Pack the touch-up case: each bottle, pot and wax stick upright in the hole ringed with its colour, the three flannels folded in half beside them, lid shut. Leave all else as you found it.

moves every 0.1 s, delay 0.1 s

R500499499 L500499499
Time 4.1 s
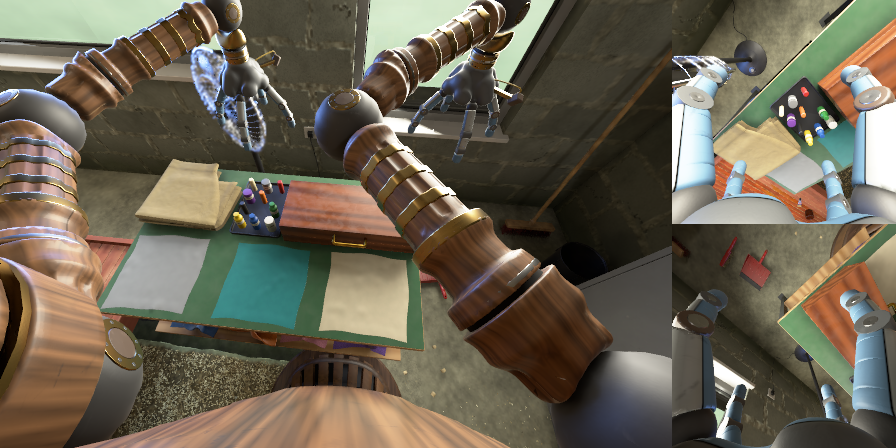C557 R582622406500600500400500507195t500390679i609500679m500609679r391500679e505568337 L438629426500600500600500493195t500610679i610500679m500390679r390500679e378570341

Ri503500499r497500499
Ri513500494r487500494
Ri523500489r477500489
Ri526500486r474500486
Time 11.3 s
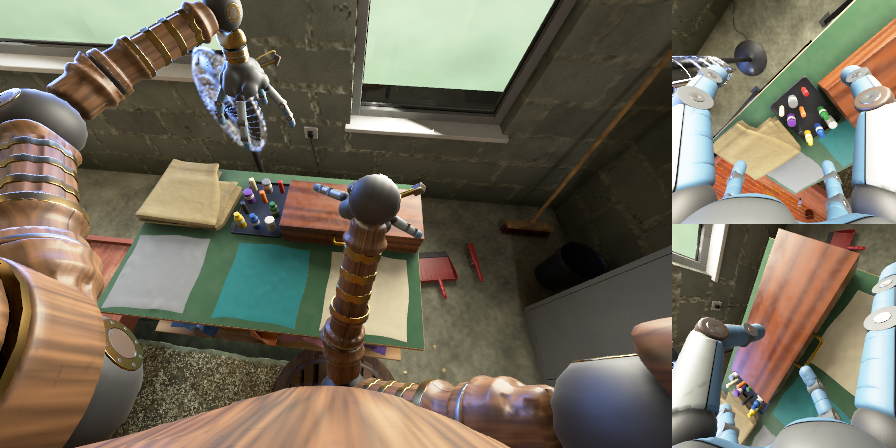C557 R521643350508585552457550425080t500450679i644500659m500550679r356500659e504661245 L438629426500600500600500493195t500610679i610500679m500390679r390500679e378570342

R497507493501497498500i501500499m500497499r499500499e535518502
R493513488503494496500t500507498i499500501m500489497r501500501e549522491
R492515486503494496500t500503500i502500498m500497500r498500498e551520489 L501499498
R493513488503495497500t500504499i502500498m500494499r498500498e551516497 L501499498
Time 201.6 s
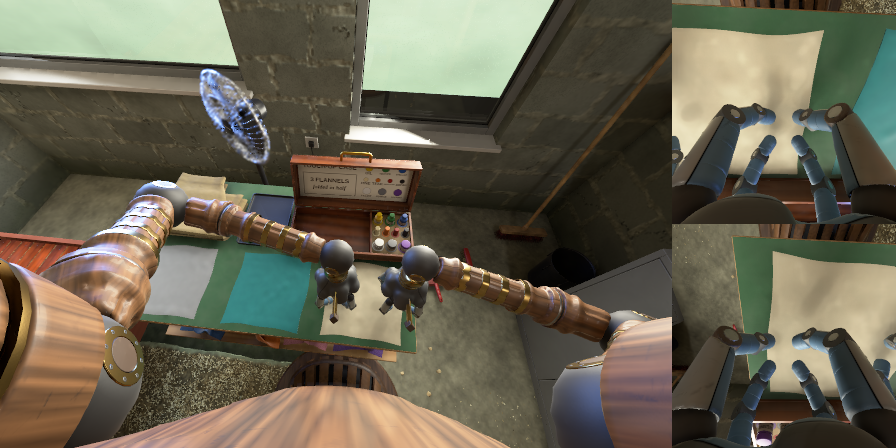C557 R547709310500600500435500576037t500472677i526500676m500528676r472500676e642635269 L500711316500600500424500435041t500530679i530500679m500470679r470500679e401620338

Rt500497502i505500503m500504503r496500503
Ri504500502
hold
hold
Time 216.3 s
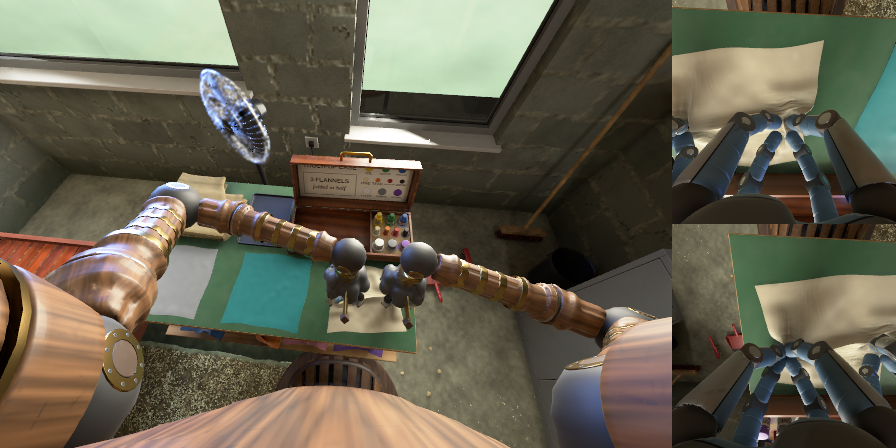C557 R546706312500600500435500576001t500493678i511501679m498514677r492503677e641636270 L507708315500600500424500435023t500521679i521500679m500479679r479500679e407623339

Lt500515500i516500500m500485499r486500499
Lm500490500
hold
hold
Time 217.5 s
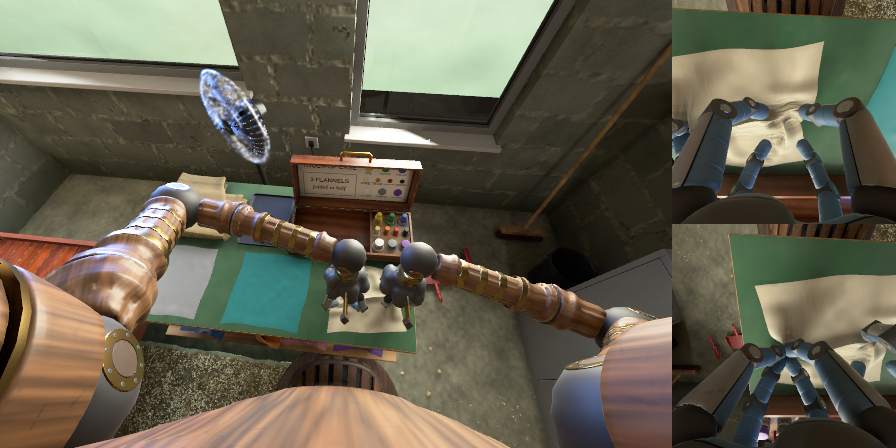C557 R546706312500600500435500576001t500493678i511501679m498514677r492503677e641636270 L507709315500600500424500435064t500542679i542500679m500458679r458500679e407623339

L501504494
L500504496
L499505498
L498505499
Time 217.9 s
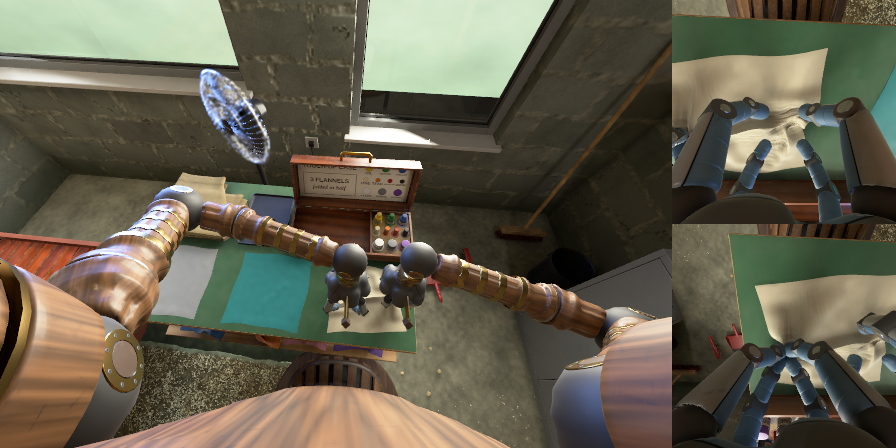C557 R546706312500600500435500576001t500493678i511501679m498514677r492503677e641636270 L508711313500600500424500435064t500542679i542500679m500458679r458500679e408624339

L499505500
hold
L499501499
hold
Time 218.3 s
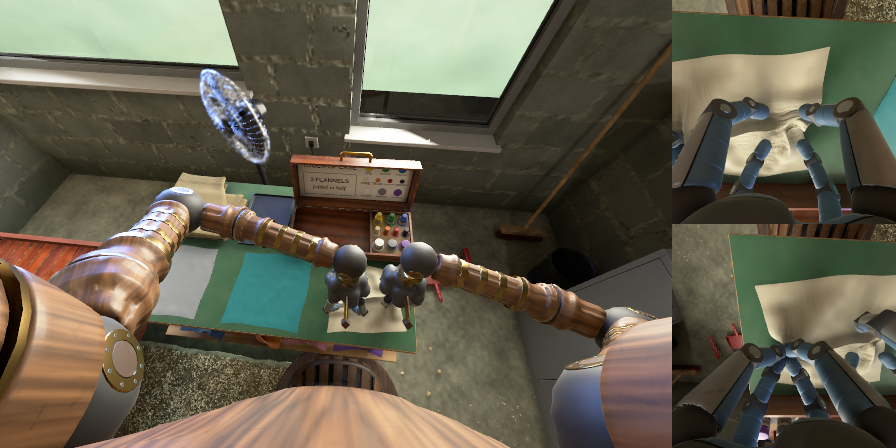C557 R546706312500600500435500576001t500493678i511501679m498514677r492503677e641636270 L508713313500600500424500435064t500542679i542500679m500458679r458500679e408625338

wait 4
L499500499
Lr501500500
Lt500495500i495500500m500505500r505500500
L499501499
Lt500495500r506500500
Lt500495500i495500500m500505500r506500500
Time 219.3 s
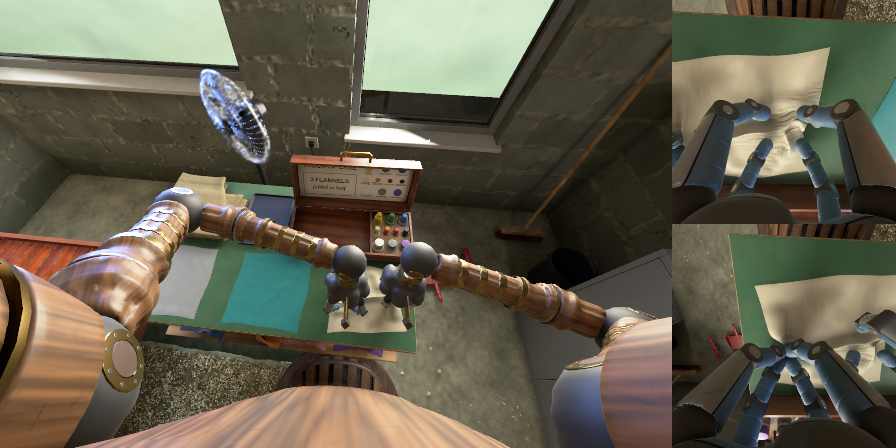C557 R546706312500600500435500576001t500493678i511501679m498514677r492503677e641636270 L508713313500600500424500435057t500538679i538500679m500462679r462500679e408625338

Lt500495500i495500500m500505500r506500500
Lt500495500i495500500m500505500r506500500
Lt500495500i495500500m500505500r506500500
Lt500495500i495500500m500505500r506500500
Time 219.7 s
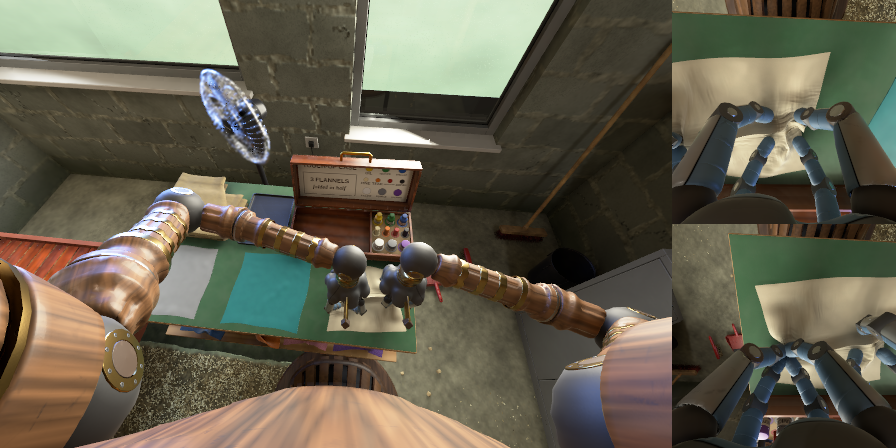C557 R546706312500600500435500576001t500493678i511501679m498514677r492503677e641636270 L508713313500600500424500435046t500533679i533500679m500467679r468500679e408625338

Lt500495500i495500500m500505500r506500500
Lt500495500i495500500m500505500r507500499
Lt500494500i495500500m500506500r507500499
Lt500494500i494500500m500506500r506500500
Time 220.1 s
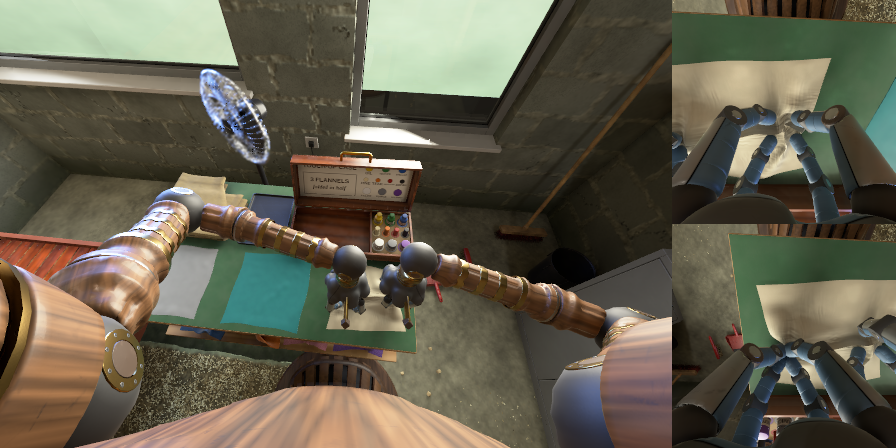C557 R546706312500600500435500576001t500493678i511501679m498514677r492503677e641636270 L508713313500600500424500435035t500527679i528500679m500472679r475500679e408625338

Lt500494500i494500500m500506500r505500500
Lt500494500i494500500m500506500r506500500
Lt500494499i494500499m500506499r507500499
Lt500493499i493500499m500507499r507500499
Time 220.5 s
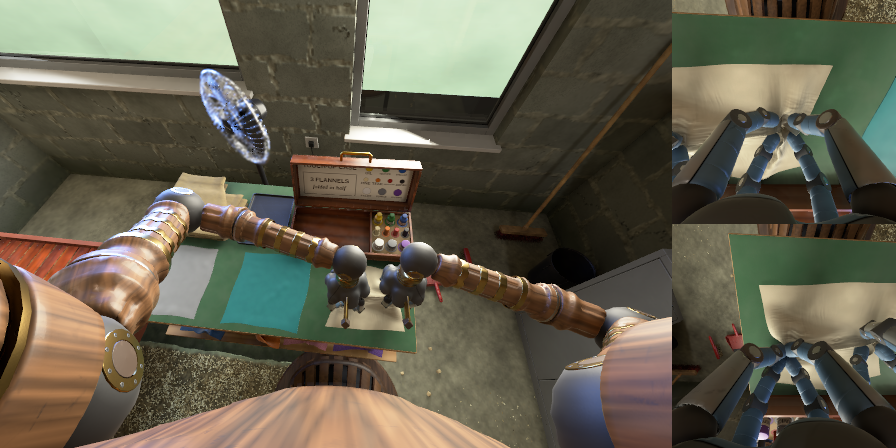C557 R546706312500600500435500576001t500493678i511501679m498514677r492503677e641636270 L508713313500600500424500435023t500520680i522500680m500478680r481500680e408625338

L499500499t500494499i493500499m500506499r507500499
Lt500495500m500506500r506500500
Lt500494499i493500499m500506499r507500499
Lt500497499i497500499m500507499r503501498
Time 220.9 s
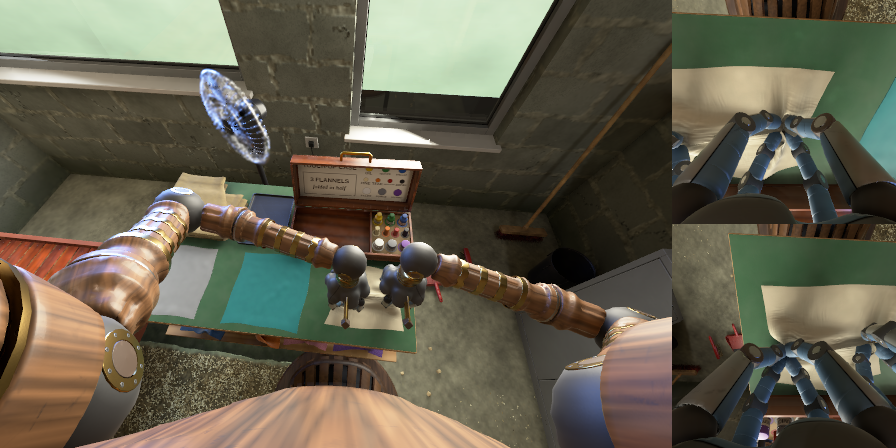C557 R546706312500600500435500576001t500493678i511501679m498514677r492503677e641636270 L508713313500600500424500435014t500516680i519500680m500482680r485499681e408625338

Lt500497498i496501498m500505498r506501497
Lt500487493i482501490m500518490r520501489
L499501499t500478487i470501481m500530480r532500480
L499500499t500473483i463501474m499537473r539500472
hold
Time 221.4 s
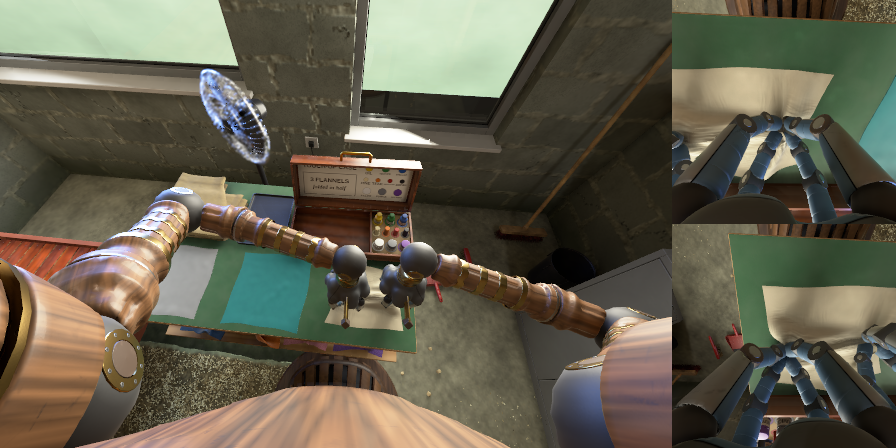C557 R546706312500600500435500576001t500493678i511501679m498514677r492503677e641636270 L508712313500600500424500435009t500513679i515499679m501484680r487500680e408625338

Li466501475
hold
L499500500
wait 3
R499495500 L499496499
R499491500 L499492500
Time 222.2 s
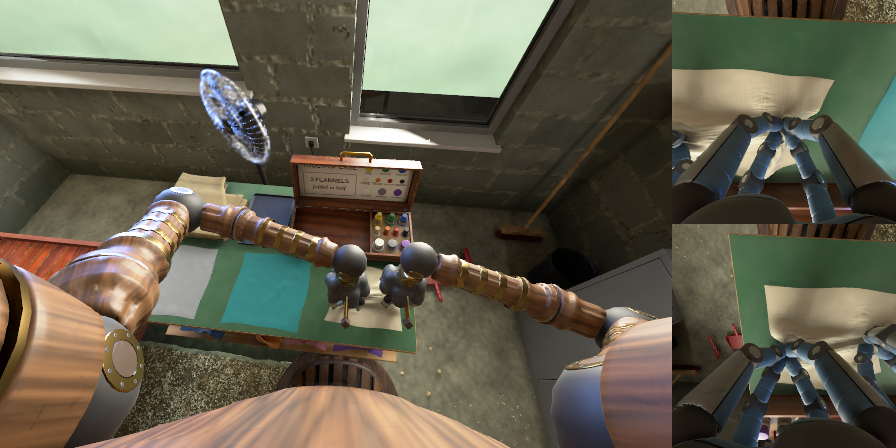C557 R546706312500600500435500576001t500493678i511501679m498514677r492503677e641636270 L508712313500600500424500435008t500513679i514499679m501485680r488500680e408625338

R499489501 L499488501
R499488501 L499485501r536501473
R499485502 L498483501
R498482503 L498481502
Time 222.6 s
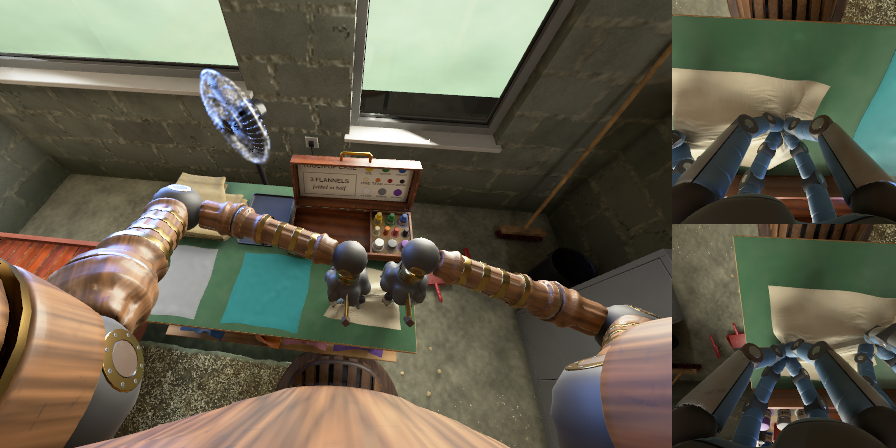C557 R546702312500600500435500576001t500493678i511501679m498514677r492503677e641635271 L508707314500600500424500435008t500512679i514500678m501485680r488499679e407623339

R497480503 L499479503
R497479504 L499478503
R496477506e500490520 L498476505e500487508
R495475507e502480530 L496473507
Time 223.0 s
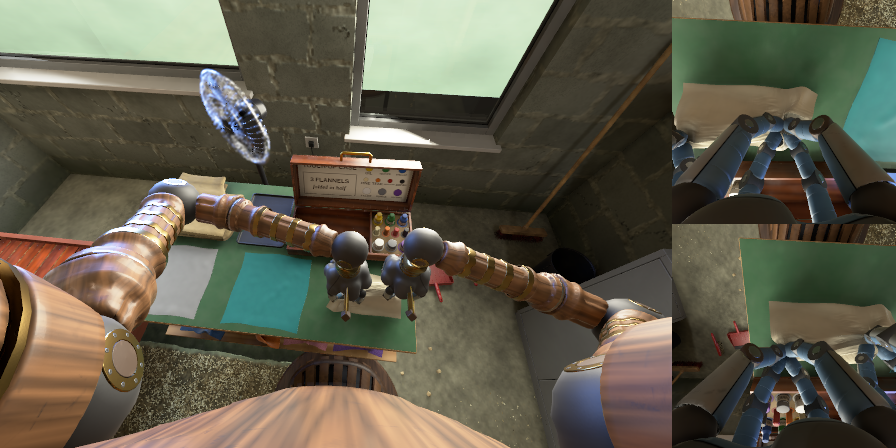C557 R545693314500600500435499576001t500493678i511501679m498514677r492503677e641634275 L508698315500600500424500435007t500512679i513500678m501485680r488499679e407620341

R494476508e502475533 L494471508
R492478508e501474533 L493472509
R490483509e499474533 L491476510
R489488510e496476531 L490481511
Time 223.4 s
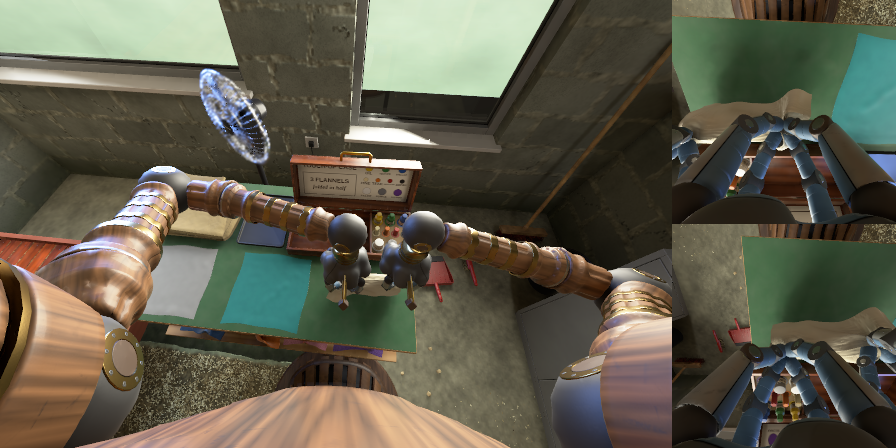C557 R543683318500600500435500576001t500493678i511501679m498514677r492503677e641624289 L505686319500600500424500435007t500512679i513500678m501485680r488499679e404613344

R485492512e491486526 L488486511
R482494513500500500500e485497522 L484491513
R479495514 L479494515
R476495514e481494527 L476495515
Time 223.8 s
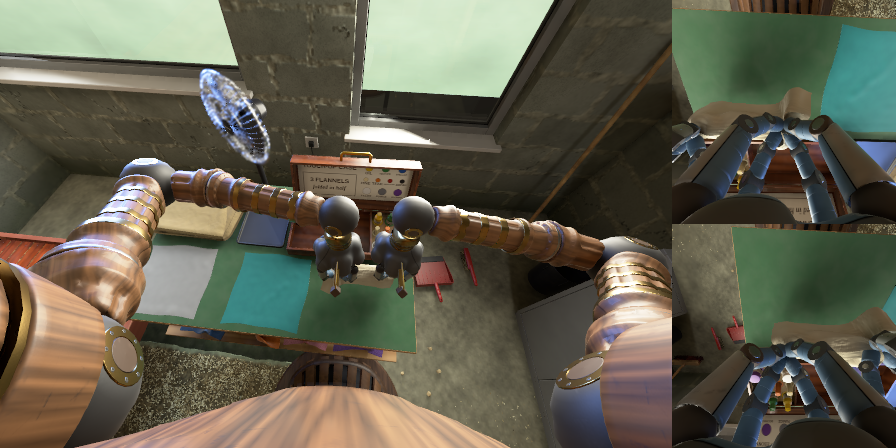C557 R537679323500600500435500576001t500493678i511501679m498514677r492503677e637618301 L500679325500600500424500435007t500512679i513500678m501485680r488499679e398608344

R475497512e482484532 L475496514
R476498511e482488527 L474497513
R478498509 L475498511
R480499507 L477499509
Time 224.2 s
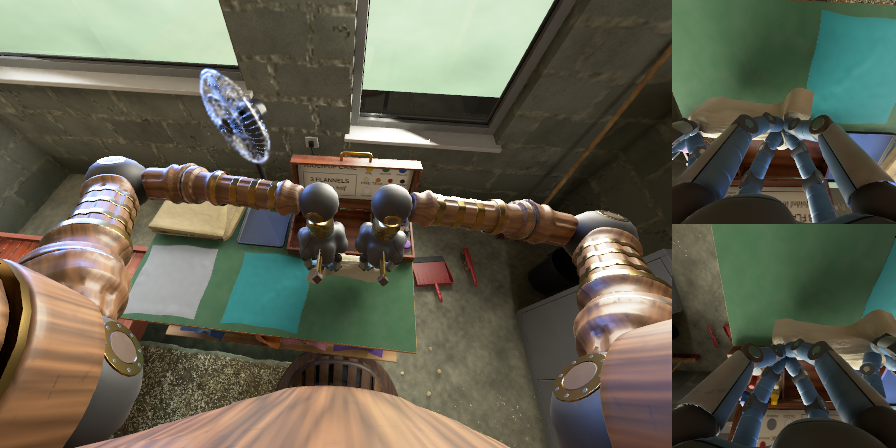C557 R527677329501600500435500576001t500493678i511501679m498514677r492503677e629614314 L490678331500600500424500435007t500512679i513500678m501485680r488499679e386603339

R481500505 L480499506
R482499505 L481499505
R484499504 L482500504
R486500502 L484500503
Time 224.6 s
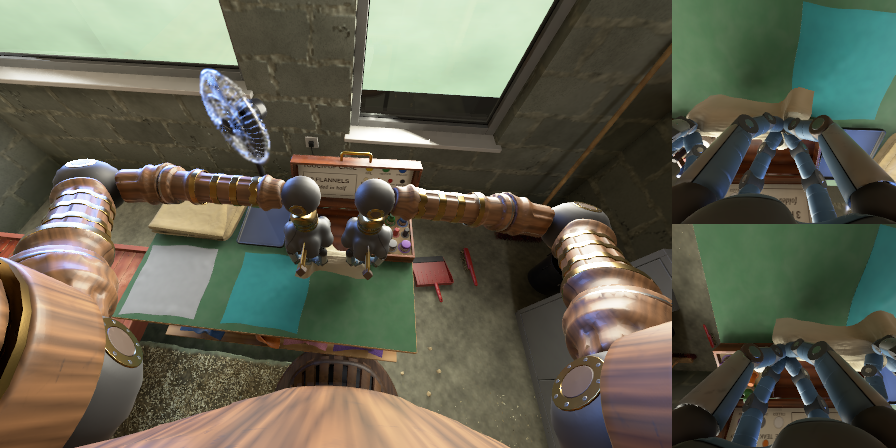C557 R519677333500600500435500576001t500493678i511501679m498514677r492503677e621615320 L481677335500600500424500435007t500512679i513500678m501485680r488499679e377600334

R489500501 L487500502
R491499501 L490500501
L494499500
R498500499
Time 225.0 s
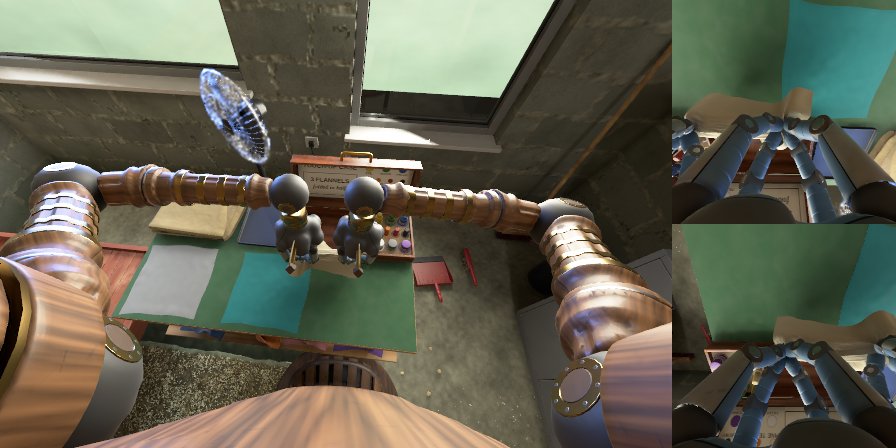C557 R514677334500600500435500576001t500493678i511501679m498514677r492503677e616616322 L475677336500600500424500435007t500512679i513500678m501485680r488499679e372599331

hold
L500500499
hold
hold
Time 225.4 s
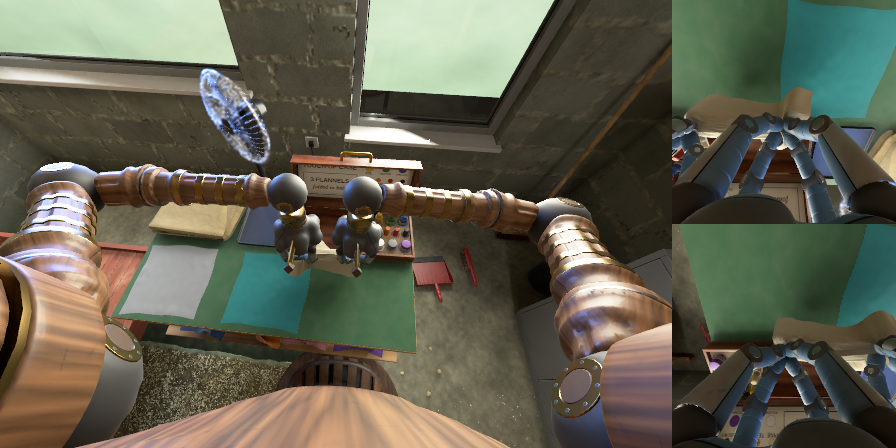C557 R513677334500600500435500576001t500493678i511501679m498514677r492503677e616616323 L475677336500600500424500435007t500512679i513500678m501485680r488499679e371599331

hold
hold
hold
hold
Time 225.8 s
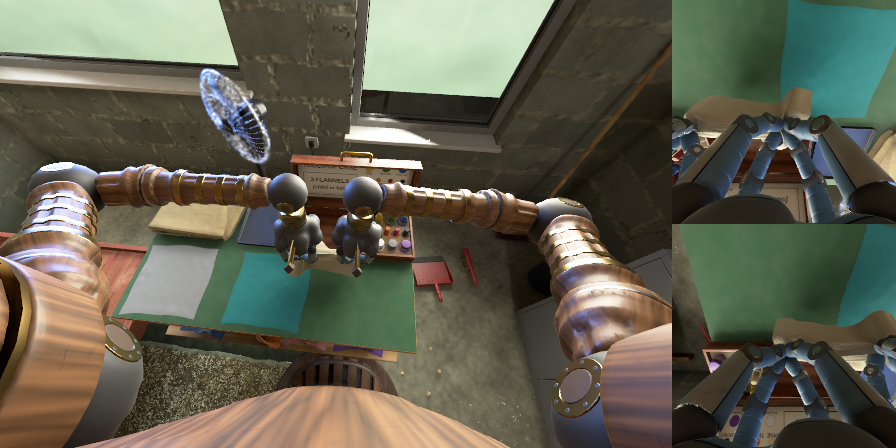C557 R514677334500600500435500576001t500493678i511501679m498514677r492503677e616617323 L475677336500600500424500435007t500512679i513500678m501485680r488499679e371599331

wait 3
R499502499497500500500 L499502499498500500500
R499505499495500500500 L499505499495500500500
R500507499493500500500 L499507499493500501500e504501503
R500508499492500501500 L499508499492500501500e505502503
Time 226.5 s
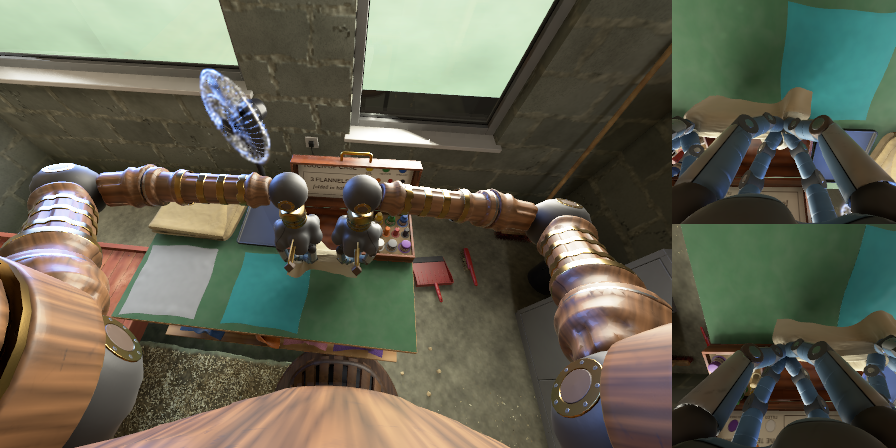C557 R513678334500600496435503576001t500493678i511501679m498514677r492503677e616617322 L475678336500600496424498435007t500512679i513500678m501485680r488499679e372599331

R499508498491500501500 L500508499491500500500e505503502
R499508498490500501500 L500508499491500500500
R499509499490500501500 L499509500490500501500
R499510500489500501500 L499510500489500501500
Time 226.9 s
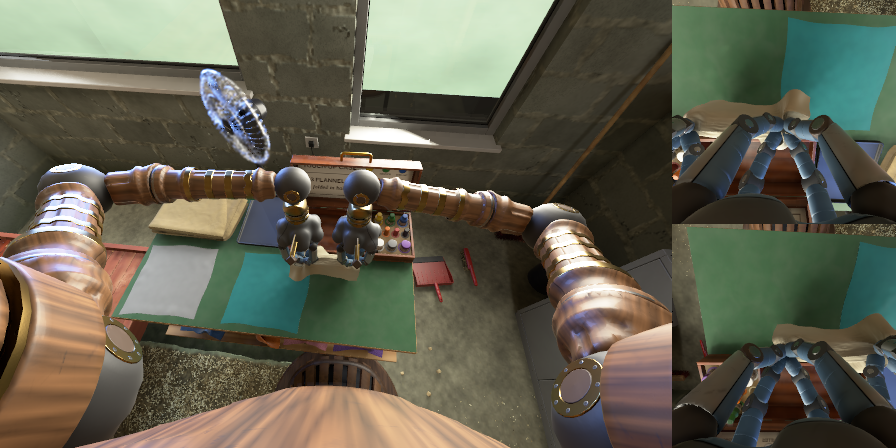C557 R513682333499598482434513574001t500493678i511501679m498514677r492503677e615620321 L475682336499599483424488436007t500512679i513500678m501485680r488499679e373601332

R500511500488500501500 L499511500488500501500
R500511500488500500500e493504502 L499511500487500501500
R499511500487500500500e491504503 L500511500487499501500
R499511501487500501500 L500511501488499501500
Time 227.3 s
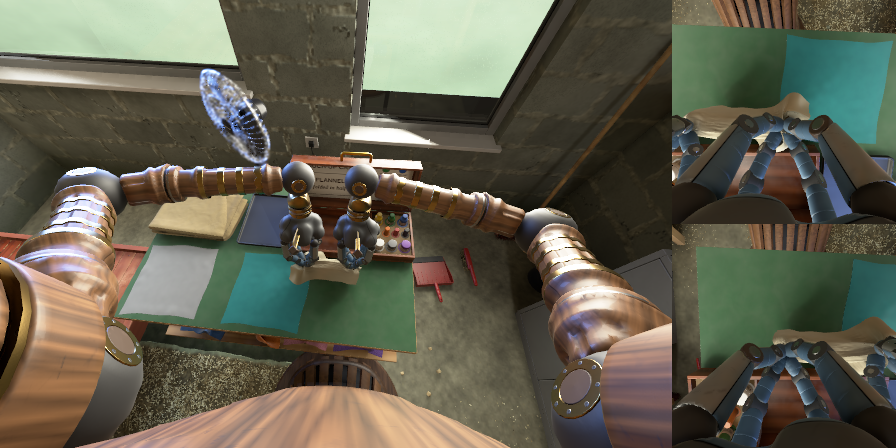C557 R513687333498593465434525571001t500493678i511501679m498514677r492503677e612623321 L475687335497593465425475439007t500512679i513500678m501485680r488499679e377605333

R500511503492500501500 L499512503492500500500
R501511506497500500500 L499512505496500500500
R500512509499500500500 L500512509
R500512513499500500500 L500511514500500500500
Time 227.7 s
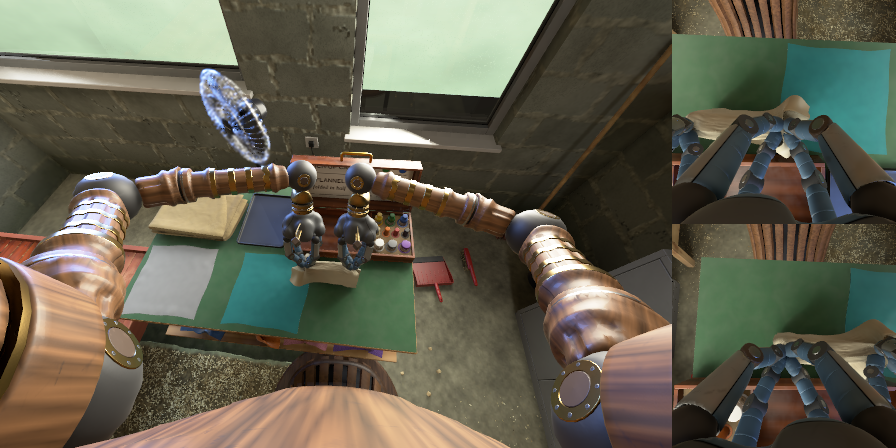C557 R514692334497588452434534567001t500493678i511501679m498514677r492503677e609625321 L475692336497588452425466443007t500511678i513500678m501485680r488499679e382609334

R500510517499500500500 L500510517499500500500
R500509518 L500510518
R501508517 L501508518e511499508
R501506516502500500500 L501506517502500500500
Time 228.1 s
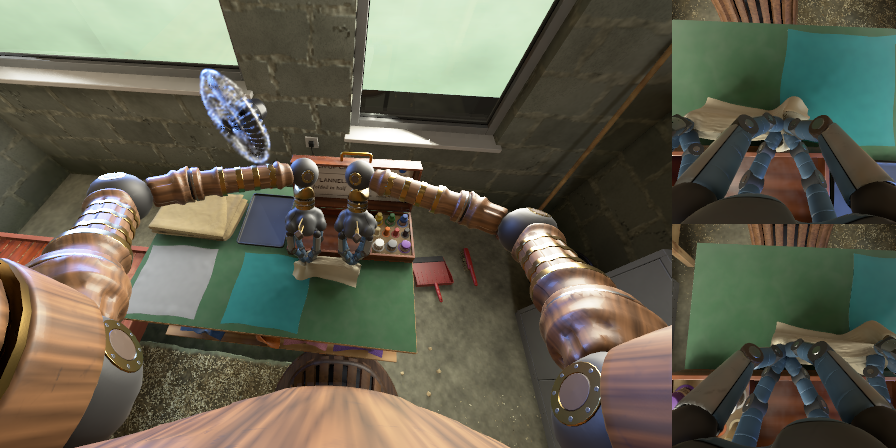C557 R514697341496587450434535566001t500493678i511501679m498514677r492503677e605625323 L475697344497587451425465443007t500511678i513500678m501485680r488499679e386611335

R501504517503500500500e494493508 L500505517503500500500
R500504518503500499500 L500504517503500500500
R500505518503500499500 L500504517503500500500
R500505517504500500500 L500505517504500499500
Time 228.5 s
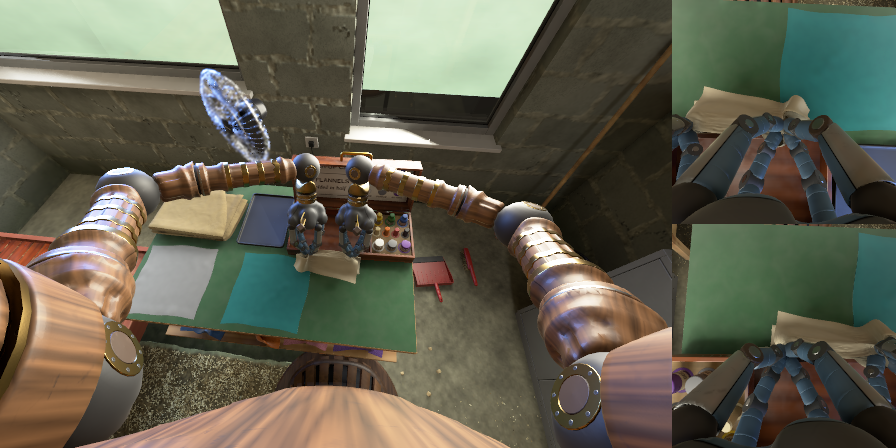C557 R515700349497588452434534567001t500493678i511501679m498514677r492503677e603623326 L476700352497588453425466443007t500511678i513500678m501485680r488499679e389610338

R501506516506500500500 L501506517506500499500
R501507515507500499500 L500508516507500500500
R501508515507500499500 L500509515507500500500
R500509515507500500500 L500509514507500499500e503498503
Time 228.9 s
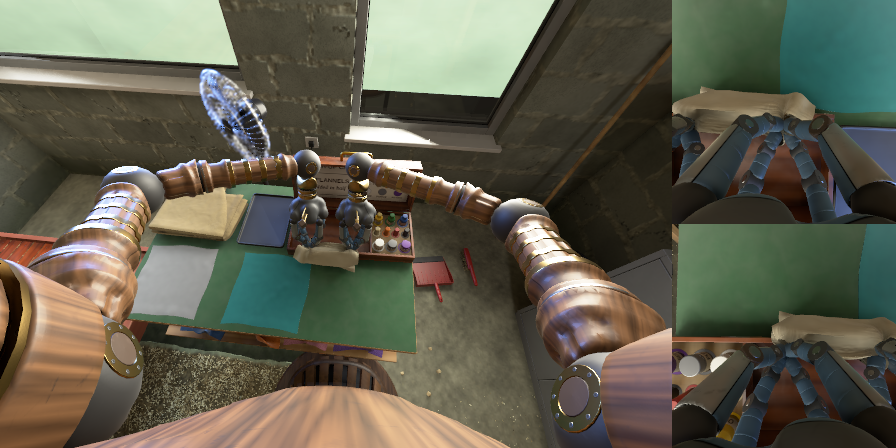C557 R515703357497591459434529569002t500493678i511501679m498515677r492503677e601622327 L477702360497591459425471440007t500511678i513500678m501485680r488499679e391610339

R500508514507500500500 L500508514507500499500
R500506514507500499500 L500506515507500500500
R500505514507500499500e500495503 L500505514508500500500
R500505514508500500500e501495503 L500505514508500499500
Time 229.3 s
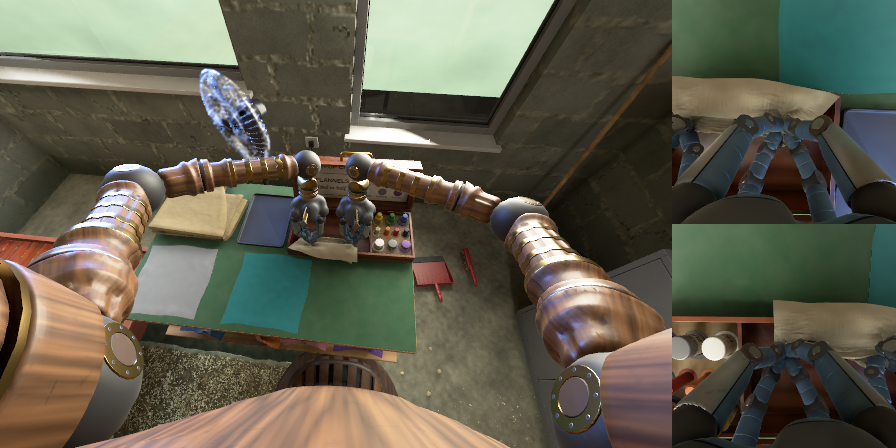C557 R516706365498595468434523572001t500493678i511501679m498515677r492503677e601622327 L477706367498595468425477438007t500511678i513500678m501485680r488499679e392609340

R501503514507500500500 L500504514507500499500
R501503514507500499500 L500503514507500499500
R500503514507501499500 L500502514506500499500
R500502513506501500500 L500502513506500500500
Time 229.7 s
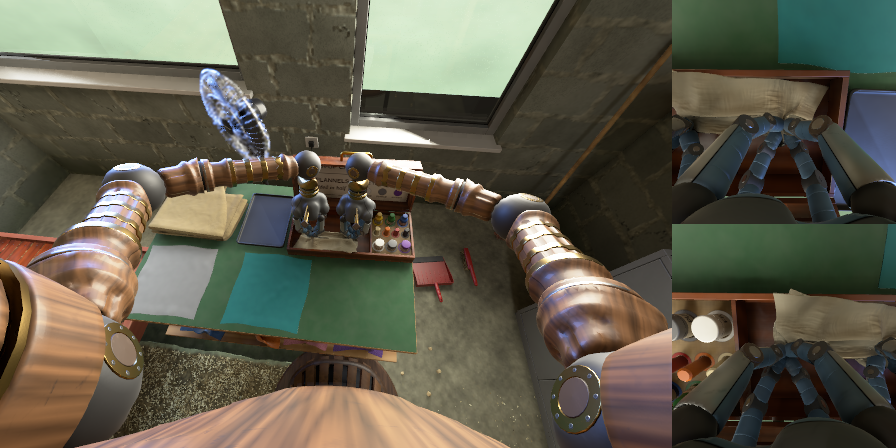C557 R516709372499598478434516574001t500493678i511501679m498515677r492503677e601620328 L478708375499598479424485436007t500511678i513501678m501485680r488499679e392609340

R501501512505500500500 L500501512506500500500
R501500512505500500500 L501500511505500499500
R500500511505500499500 L500500511504500499500e503497503
R500500510504500499500 L500501510504500500500
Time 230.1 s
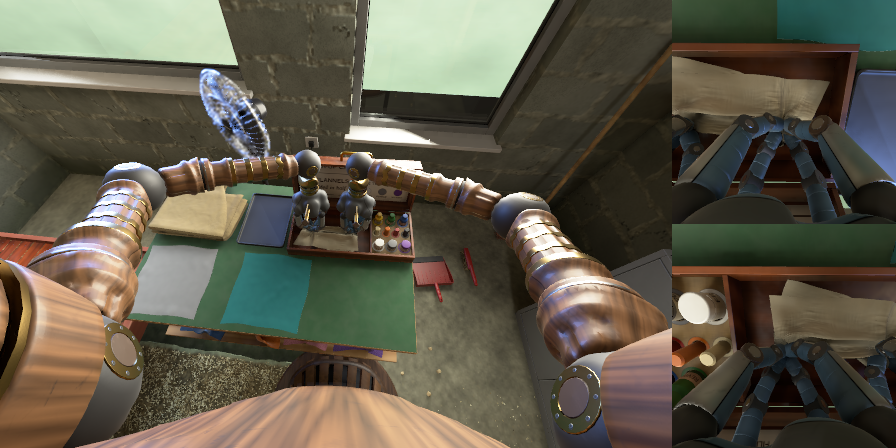C557 R517709378499599486435510575002t500493678i511501679m498515677r492503677e601620329 L478709381499599486424491435007t500511678i513501678m501485680r488499679e392609340

R500500509503500500500 L500500509504500500500
R500500508503500500500 L500500508503500500500
R500500507503500500500 L500500507503500500500
R500500505503500500500 L500500506
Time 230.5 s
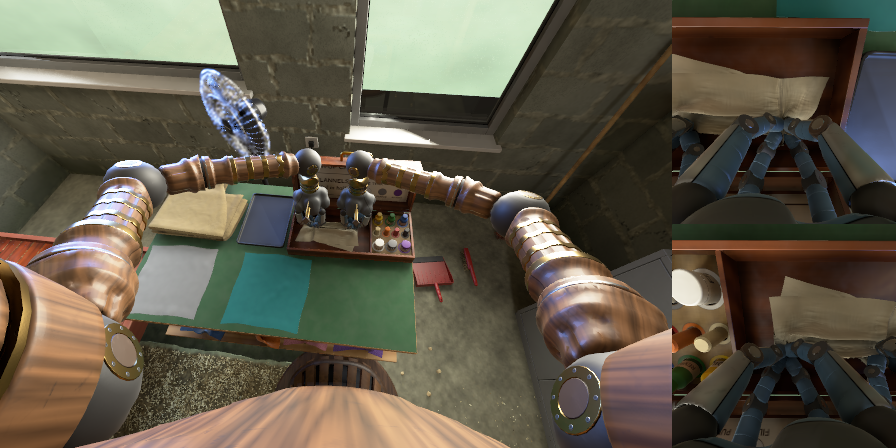C557 R517710383499600491435507575002t500493678i511501679m498515677r492503677e600619329 L478710385499600491424494435007t500511678i513501678m501485680r488499679e393607341

R500500503 L499500503
hold
R499499499 L499500499501500500500
hold
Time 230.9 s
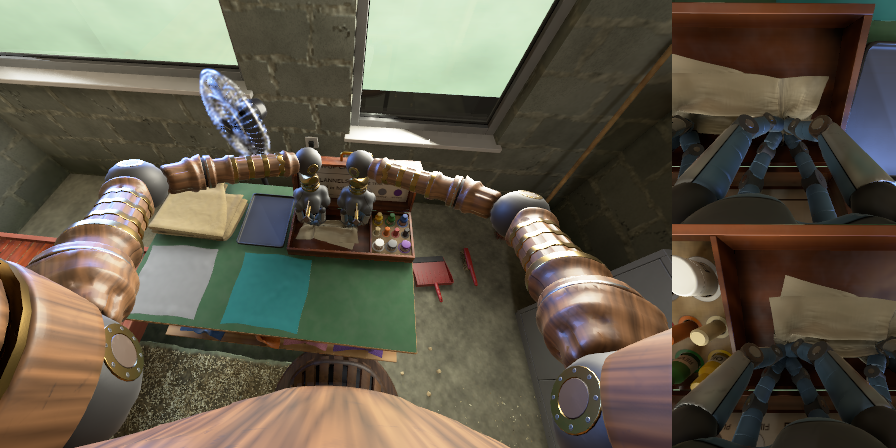C557 R517710385499600493435505576002t500493678i511501679m498515677r492503677e600619329 L479710387499600493424495435007t500511678i513501678m501485680r488499679e394607341

hold
R499500498t500523484i466499475 L498500498i469499477r536501474
R499501497501500500500t500516489i474499482m502476485r523497484 L498501498501500499500t500483489i476499483m499528481r528501481
R500501497t500502496i491499493m502490495r506497495 L498501497t500495496i490499494m499513492r511501493
